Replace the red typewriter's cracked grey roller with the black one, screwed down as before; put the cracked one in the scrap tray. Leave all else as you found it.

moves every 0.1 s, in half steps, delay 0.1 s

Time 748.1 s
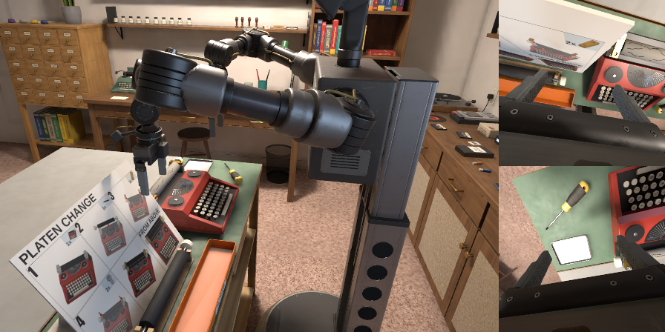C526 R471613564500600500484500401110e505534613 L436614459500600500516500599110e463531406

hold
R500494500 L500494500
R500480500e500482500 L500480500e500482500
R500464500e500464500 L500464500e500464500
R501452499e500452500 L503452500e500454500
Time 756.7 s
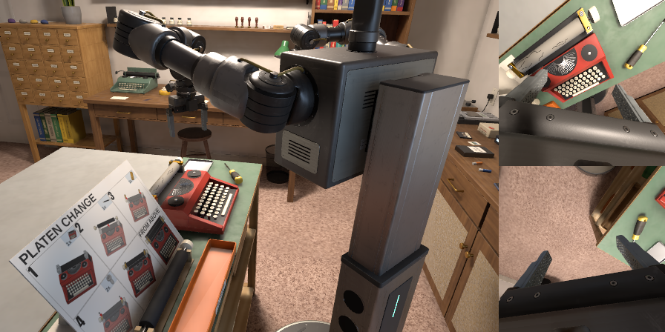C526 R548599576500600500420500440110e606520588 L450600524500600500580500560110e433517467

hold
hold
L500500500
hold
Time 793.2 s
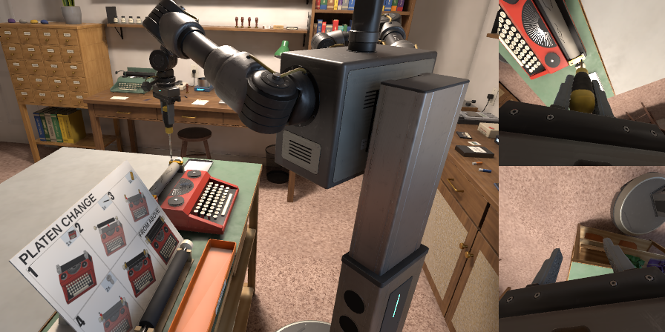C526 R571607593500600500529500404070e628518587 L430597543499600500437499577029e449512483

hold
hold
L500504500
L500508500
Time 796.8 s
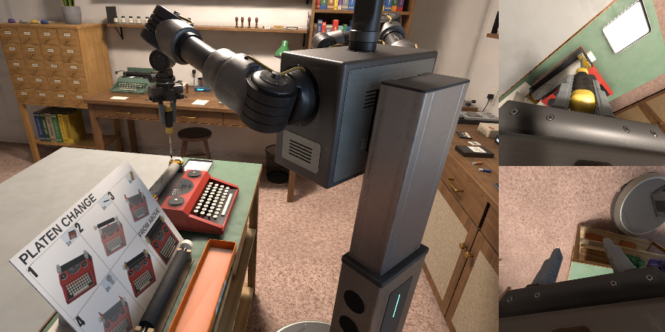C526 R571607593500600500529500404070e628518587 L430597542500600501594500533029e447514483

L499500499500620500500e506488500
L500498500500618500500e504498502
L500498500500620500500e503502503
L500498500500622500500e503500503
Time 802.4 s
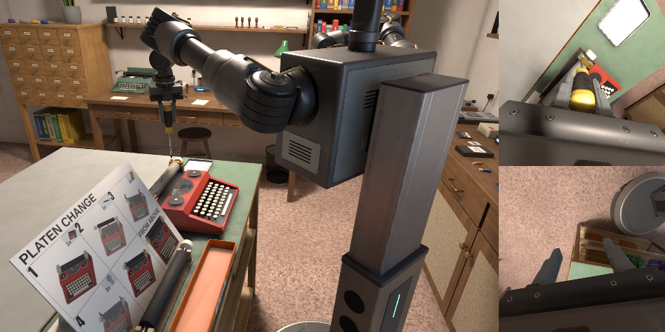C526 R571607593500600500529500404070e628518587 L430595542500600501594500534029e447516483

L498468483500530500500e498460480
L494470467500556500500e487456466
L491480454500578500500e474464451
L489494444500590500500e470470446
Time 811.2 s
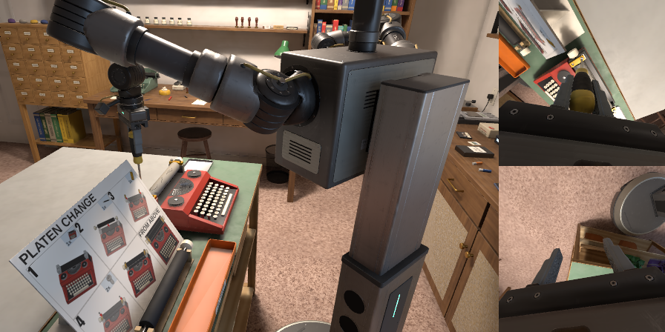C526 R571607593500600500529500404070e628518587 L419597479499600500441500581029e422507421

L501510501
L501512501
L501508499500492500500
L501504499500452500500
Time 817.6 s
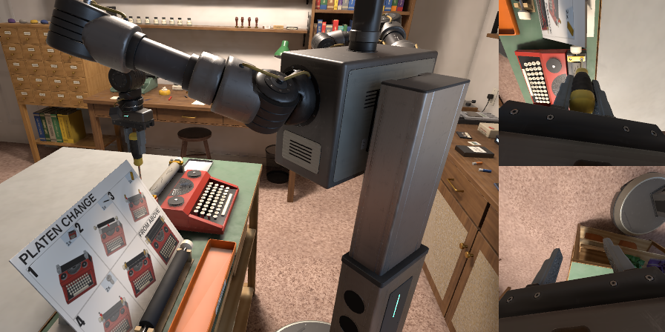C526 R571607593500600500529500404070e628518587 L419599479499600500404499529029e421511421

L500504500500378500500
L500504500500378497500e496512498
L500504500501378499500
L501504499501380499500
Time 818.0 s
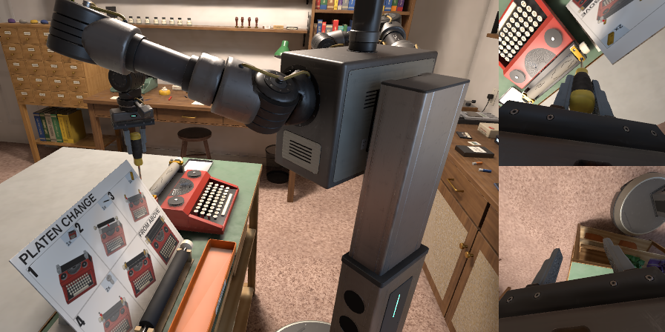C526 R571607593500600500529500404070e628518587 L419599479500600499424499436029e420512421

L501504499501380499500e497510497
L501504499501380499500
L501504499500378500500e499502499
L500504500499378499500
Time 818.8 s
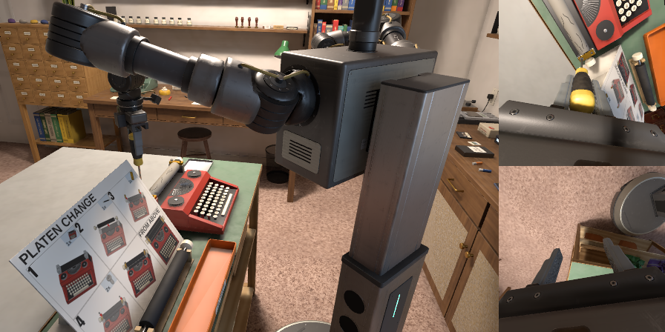C526 R571607592500600500529500404070e628518587 L420599479500600500577501436029e420513420

L500504500500378497500
L500504500500378497500
L501504499501378499500e503494503
L501504499500380500500
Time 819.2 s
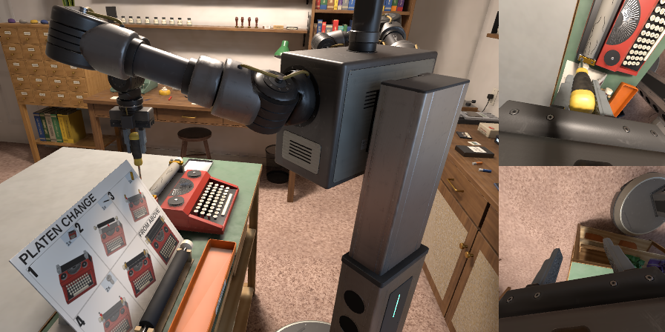C526 R571607593500600500529500404070e628518587 L420599479500600500598500518029e420514420

L501502499500386500500e501496501
L500498500500426497500
L500494500500472497500
L501490499
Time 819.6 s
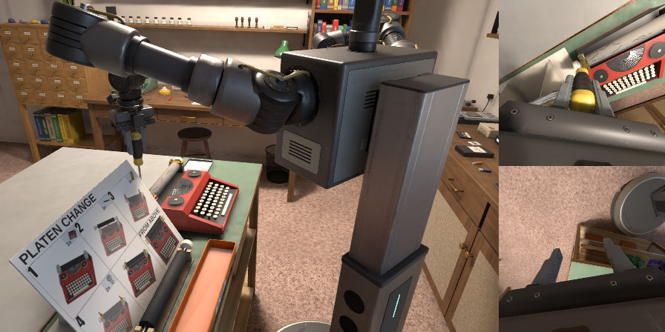C526 R571607593500600500529500404070e628518587 L419599479500600500575500566029e420513420

L503488500500508500500
L501492499500548500500
L500496500500592500500
L499500499500614500500e504488502
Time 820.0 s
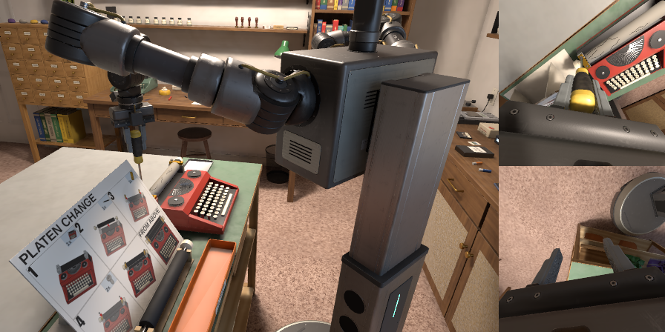C526 R571607593500600500529500404070e628518587 L420597479500600500588499548029e420512420

L500500500500620500500
L500498500500622500500
L500498500501620501500e504488502
L500498500501622501500
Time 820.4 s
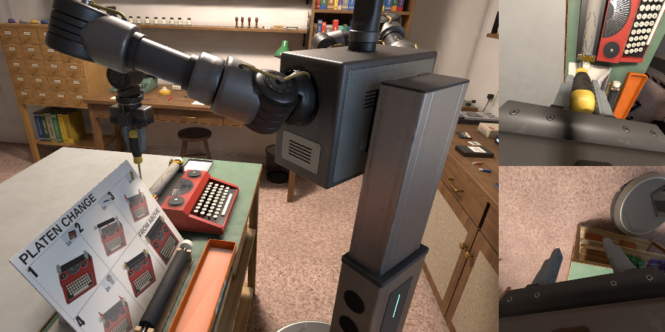C526 R571607593500600500529500404070e628518587 L420597479501600500588500453029e421510420

L500500500500618500500
L500500500500620500500
L500500500500620500500
L500498500500620500500
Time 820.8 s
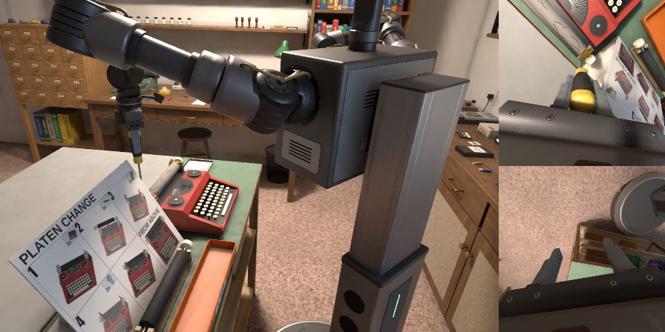C526 R571607593500600500529500404070e628518587 L419597479501600500521500402029e422509421

L500498500500620500500
L500498500501620501500e507486505
L500500500501620501500
L501500499500620500500e500502500
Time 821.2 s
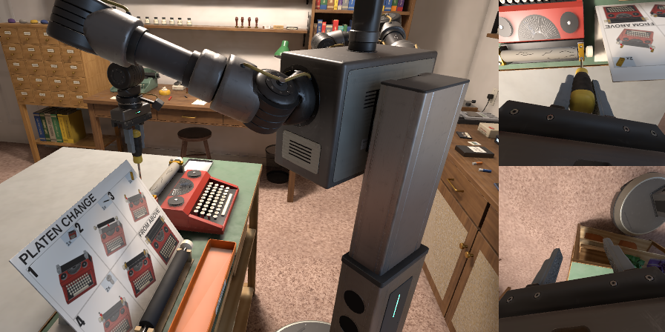C526 R571607593500600500529500404070e628518587 L419597479500600500447500415029e422507421

L500498500500620500500
L500500500500620500500
L500500500500620500500
L501498501500622500500
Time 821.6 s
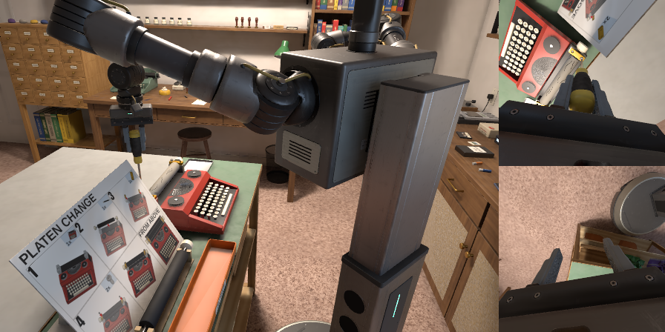C526 R571607593500600500529500404070e628518587 L419597479500600500400500497029e422507421

L501498501500620500500
L501500499500618500500e497506497
L501500499500610500500
L499500499500572500500
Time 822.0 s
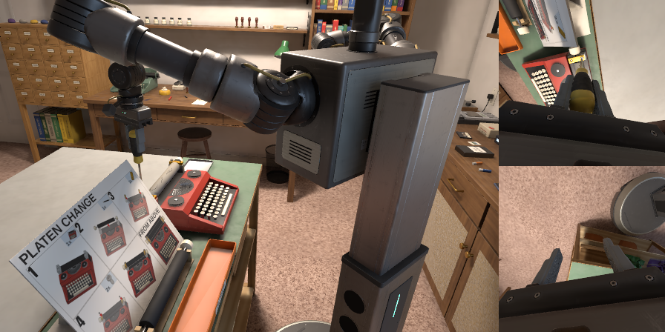C526 R571607593500600500529500404070e628518587 L420597479499600500425500567029e422507421

L500498500500528500500
hold
hold
L500504500
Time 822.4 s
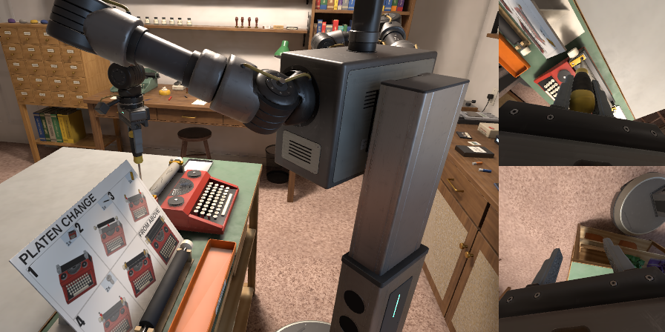C526 R571607593500600500529500404070e628518587 L420597479500600500442500581029e422507421

L499510501
L499512499
L499508499500492500500
L500506500500452500500
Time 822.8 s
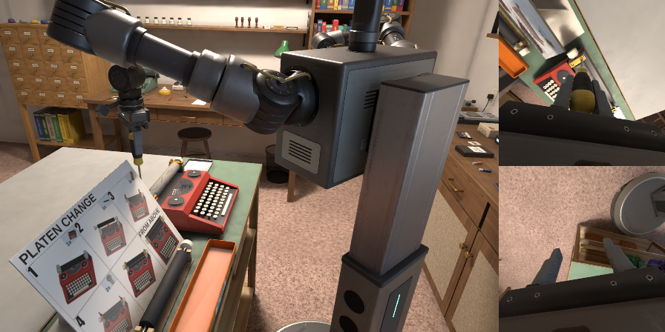C526 R571607593500600500529500404070e628518587 L419599479499600500441499581029e422508422

L500504500500408500500
L500504500500386500500
L500504500500378497500
L499504499501378499500
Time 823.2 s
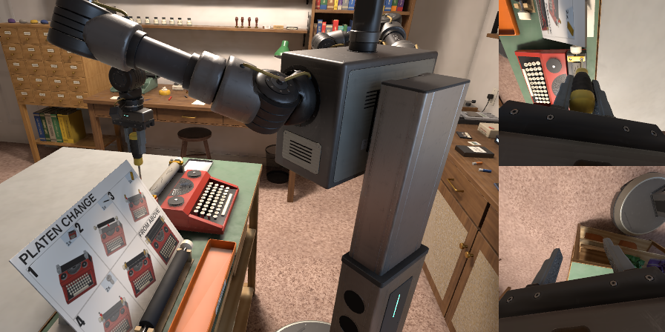C526 R571607593500600500529500404070e628518587 L419599479500600499402500518029e421511422

L501504499500378500500e496510496
L501504499500378500500
L501504499500380500500
L501504499501376499500e496512496
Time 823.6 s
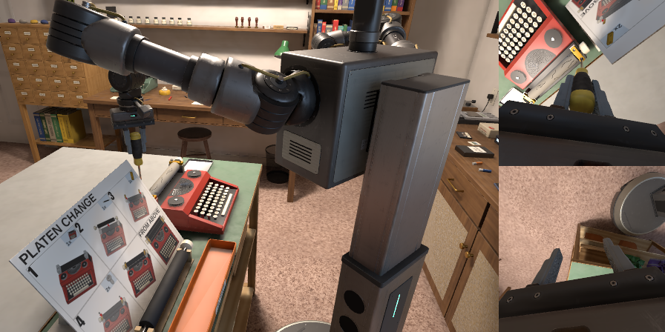C526 R571607593500600500529500404070e628518587 L420599479499600500423499437029e420513421

L499504499500376497500
L500504500500378497500e501496499
L501504499500378500500
L503504500500378500500e500500500
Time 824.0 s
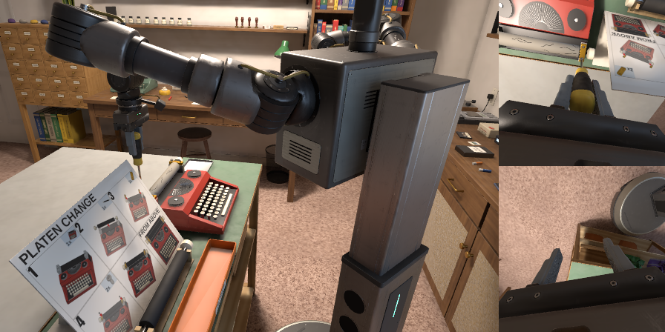C526 R571607592500600500529500404070e628518587 L419599479500600500500500400029e420513421

L501504499500378500500
L500504500500378497500
L500504500501378499500e500498497
L501504499501378499500e504488499
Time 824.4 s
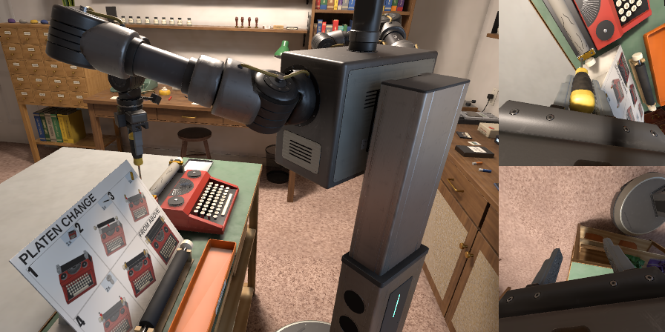C526 R571607593500600500529500404070e628518587 L419599479500600500570500428029e420514420

L501504499500380500500
L501504501500378500500
L500504500500376497500e497508500
L500504500501378499500
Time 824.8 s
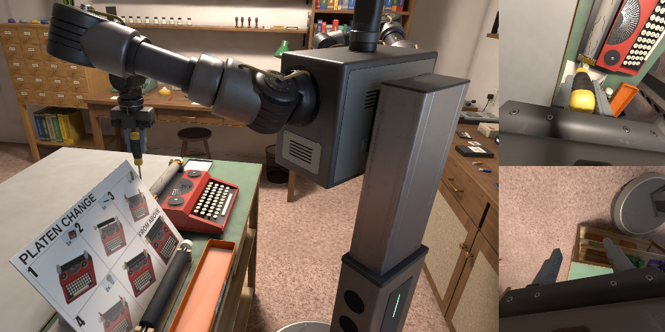C526 R571607593500600500529500404070e628518587 L420599479499600500598501518029e420514420

L501502499501388499500e503492500
L501498499501428499500
L500494500
L500490500
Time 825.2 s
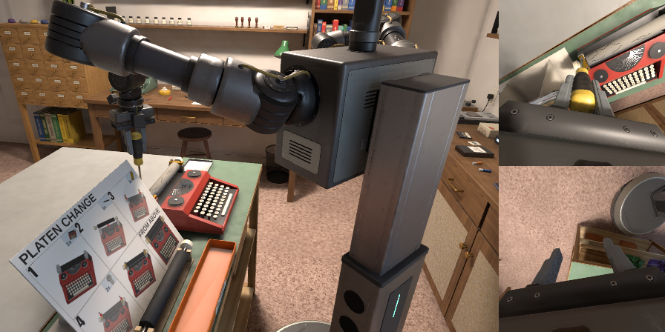C526 R571607593500600500529500404070e628518587 L420598479499600501575500566029e420513420

L500488500499508499500
L501492499500548500500
L503496500500592500500e504488502
L500500500500614500500
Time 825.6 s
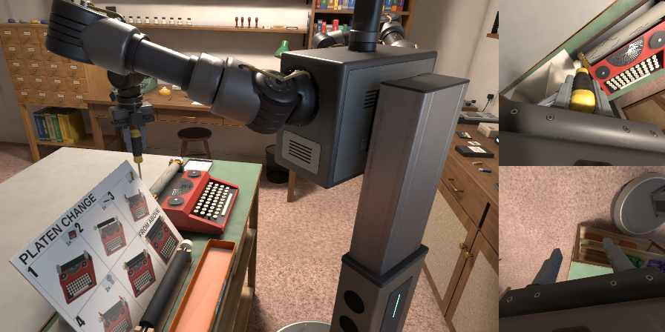C526 R571607593500600500529500404070e628518587 L420597479500600501593499538029e421511420

L500500500500620500500e506486503
L500500500501622501500
L500498500501620501500
L499498499499620501500
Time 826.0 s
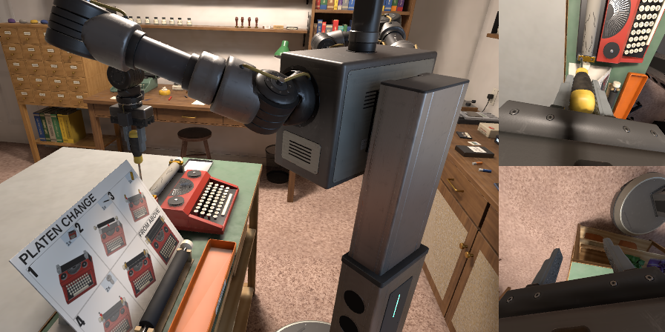C526 R571607593500600500529500404070e628518587 L420597479501600501588500453029e421509420

L499498499499620501500
L500500500500620500500
L500500500500620500500e504490502
L500498500500618500500
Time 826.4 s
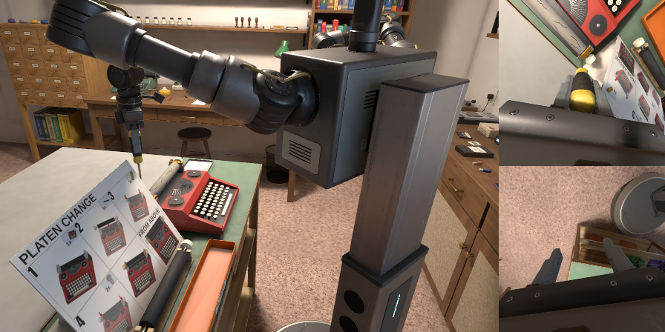C526 R571607593500600500529500404070e628518587 L419597479500600500521500402029e422508421

L500498500500620500500
L500500500500622500500
L500500500500620500500
L501498501500620500500
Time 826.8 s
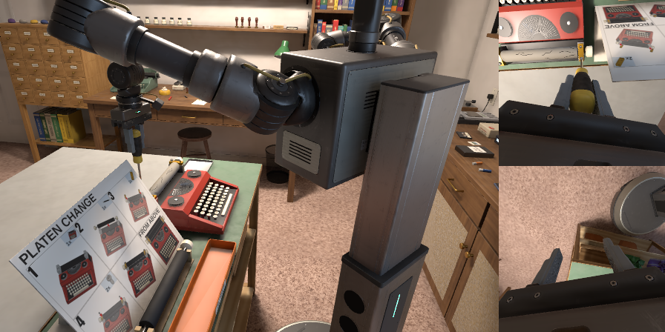C526 R571607593500600500529500404070e628518587 L419597479500600499447500415029e422507421

L501498501500620500500
L500500500500620500500e497504500
L500500500500622500500
L500500500501620499500
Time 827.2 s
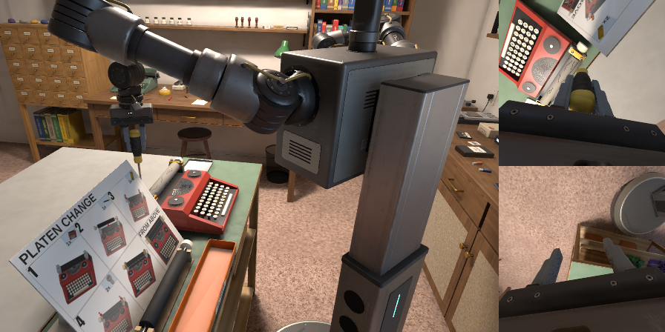C526 R571607593500600500529500404070e628518587 L419597479499600499400499497029e422506422

L500498500500620500500
L501498499500618500500
L503498500500612500500e500502500
L501500499500572500500
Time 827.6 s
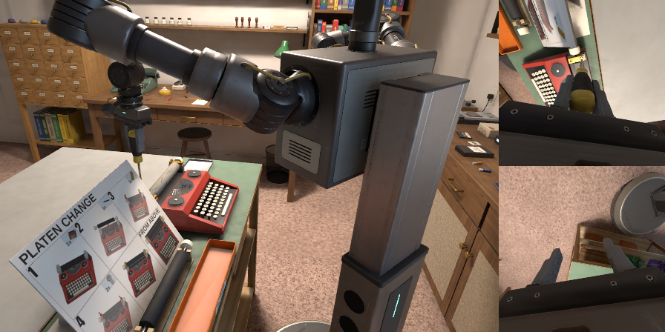C526 R571607593500600500529500404070e628518587 L420597479499600500432500573029e423506421

L500500500500528500500
hold
hold
L500504500
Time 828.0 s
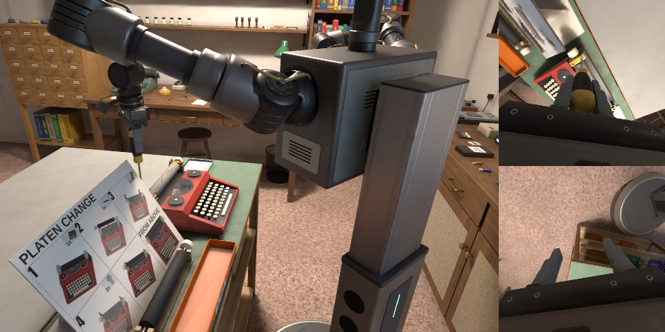C526 R571607593500600500529500404070e628518587 L420597479500600500442500581029e423506421

L499508499
L499510499
L499510499500492500500
L500506500500452500500
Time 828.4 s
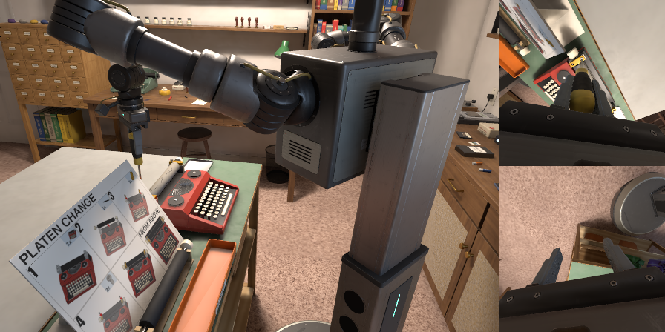C526 R571607593500600500529500404070e628518587 L419599479500600500440500580029e422507422

L501504499500408500500
L500504500500384500500
L499504499500378500500e496510498
L499504499501378499500
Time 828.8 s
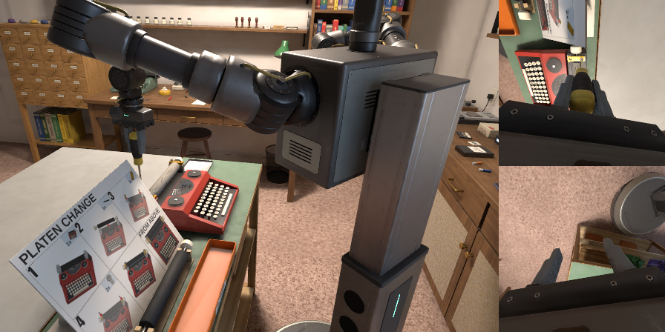C526 R571607593500600500529500404070e628518587 L419598479500600500402500518029e421510422

L500504497500378500500
L501504499500380500500
L500504500500378500500e497508500
L499504499500378500500
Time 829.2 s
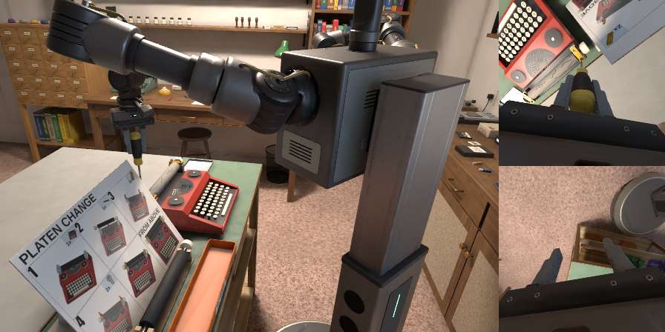C526 R571607593500600500529500404070e628518587 L419598479500600500423500436029e420512421

L499504499500378500500
L500504497500378500500e497510497
L500504497500378500500
L501504499500378500500e501494499
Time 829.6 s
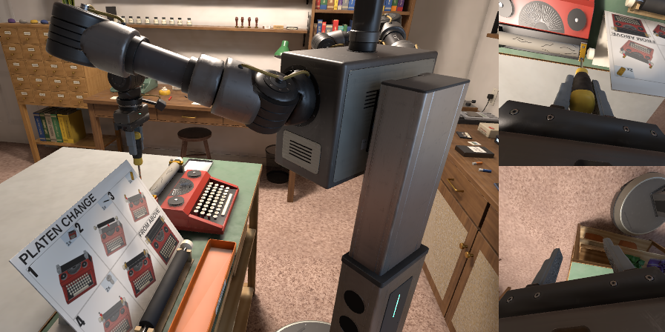C526 R571607593500600500529500404070e628518587 L419598479500600500489500401029e420513420

L500504500500378500500
L500504500499380499500e500500503
L500504500499380499500
L501504499500378500500
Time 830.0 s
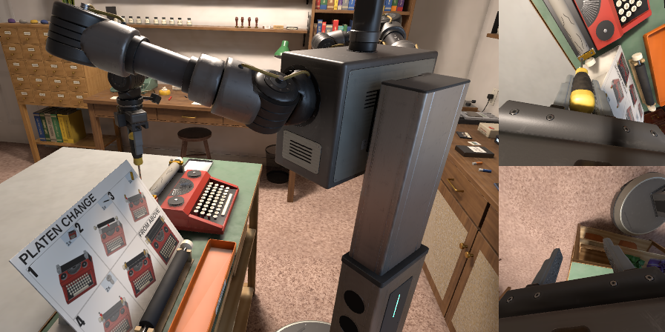C526 R571607593500600500529500404070e628518587 L419598479500600500577500436029e420513420

L501504499500378500500e501494499
L501504499501378499500
L500504500501380499500e501498501
L500504500500378497500
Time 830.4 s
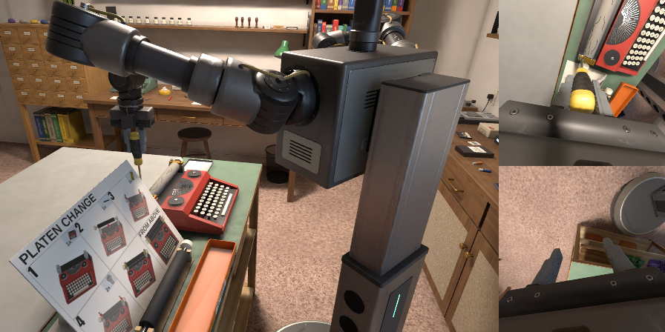C526 R571607592500600500529500404070e628518587 L420598479499600501600501507029e420513420

L500502500500386497500
L500498500500428500500
L500494500500472500500
L501490499
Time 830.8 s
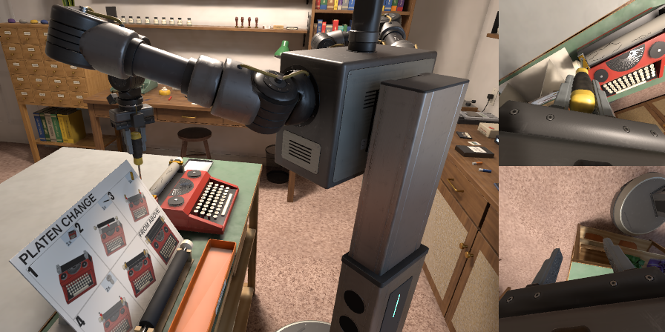C526 R571607593500600500529500404070e628518587 L419598479500600500575500566029e420514420

L503488500500508500500
L503492500500548500500e504488502
L500496500500592500500e504486502
L499500499500616500500
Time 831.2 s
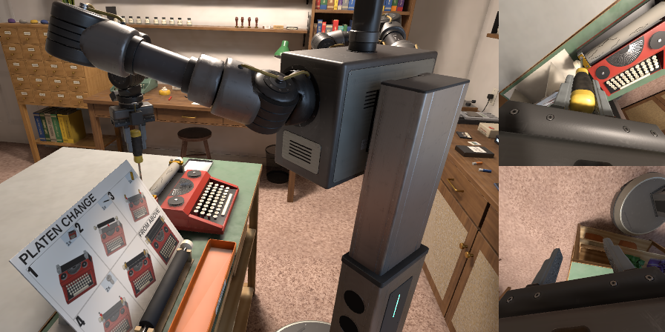C526 R571607593500600500529500404070e628518587 L420597479500600500593500537029e420512420

L499500499500618500500
L499500499500620500500e504488502
L500498500500620500500
L501498501500620500500
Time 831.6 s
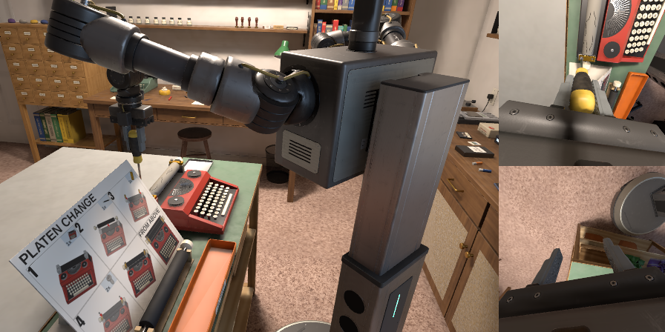C526 R571607593500600500529500404070e628518587 L419597479501600500589500454029e421510420

L500498500500620500500e504490502
L500500500500620500500
L500500500501622501500
L500500500501618501500
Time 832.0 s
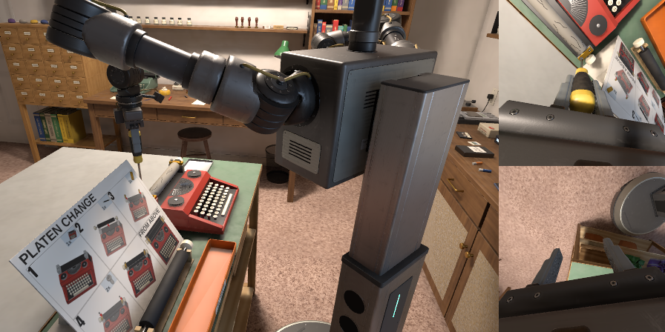C526 R571607593500600500529500404070e628518587 L420597479500600500521500402029e421509421

L499498499500620500500
L500498500500620500500
L500498500500620500500e506486503
L500500500500620500500
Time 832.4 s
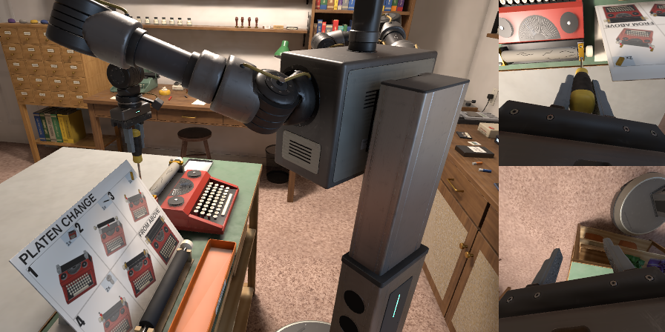C526 R571607593500600500529500404070e628518587 L419597479500600500438500421029e422507421

L500500500500620500500
L501500501500618500500e497506500
L500498500500622500500
L500500500500622500500
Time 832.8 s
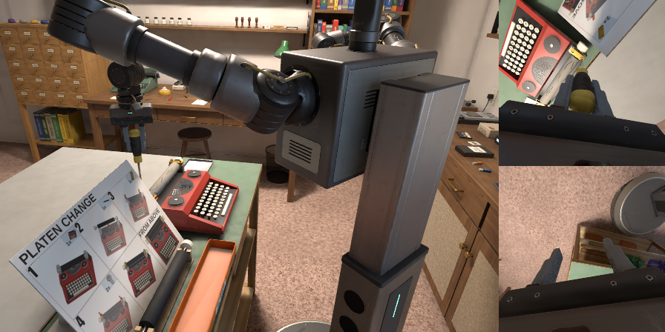C526 R571607593500600500529500404070e628518587 L419597479500600500400500496029e422507421

L501500499500622500500
L503498500500620500500
L501498501500612500500
L500498500500570500500
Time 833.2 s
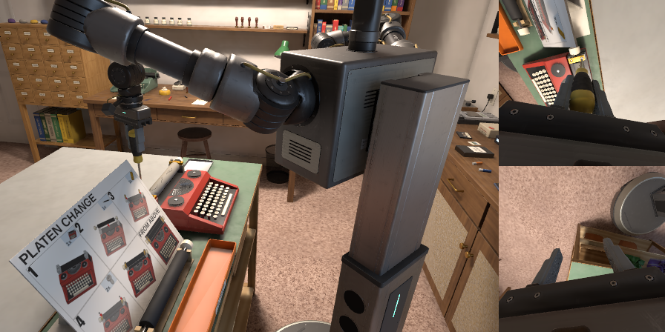C526 R571607593500600500529500404070e628518587 L420597479500600500426500567029e422506421

L500500500500526500500
hold
hold
L501502499
L501508499
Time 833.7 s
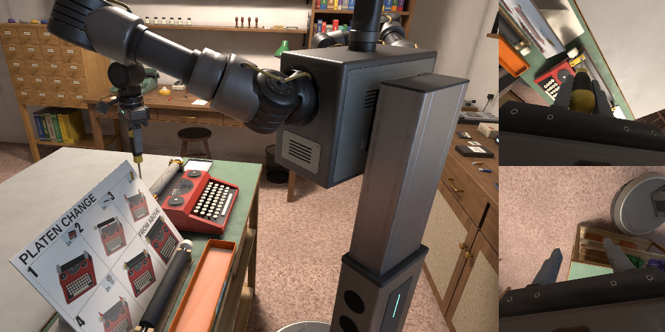C526 R571607593500600500529500404070e628518587 L419597479500600500442500581029e423506422

L499510499
L499510499500494500500e494516500
L500506500499456499500e490524495
L500504500500414500500
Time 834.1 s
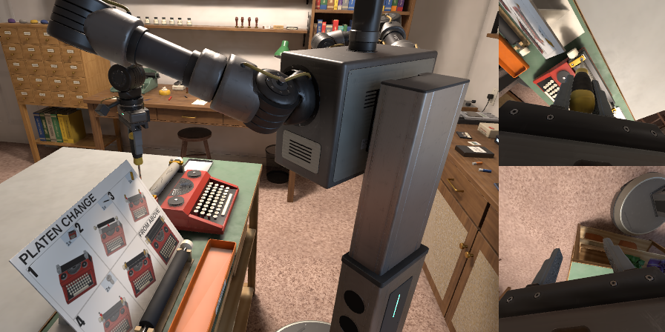C526 R571607593500600500529500404070e628518587 L419598479499600500438500578029e421509422

L499504499500392500500
L499504499501388499500e500502500
L500504497501388499500
L501504499500388500500
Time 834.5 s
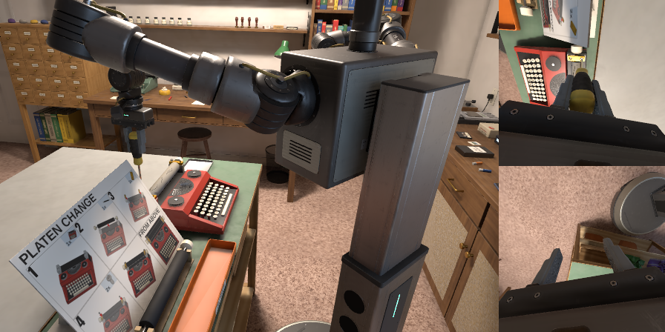C526 R571607593500600500529500404070e628518587 L419598479500600500403500524029e421510421

L500504500500388500500
L500504500499388499500e497508500
L500504497500388500500
L501504499500388500500
